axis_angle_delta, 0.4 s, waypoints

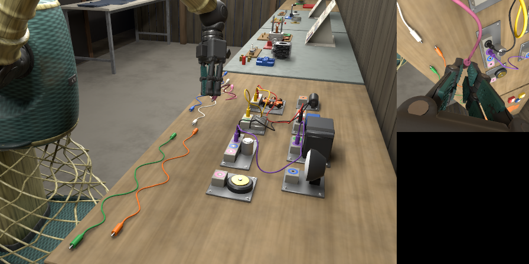R 698 -133 148, 1 -43 -90, 61 -71 35, 12. Base. Camera 755 -1140 501, -8 89 -44, 100 10 0

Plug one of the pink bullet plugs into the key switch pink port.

position: 1.8 -6.6 0.5; rotation: 0.46 -0.65 -0.60 30.9; gripper: 0.0
base: 0.0 0.0 0.0
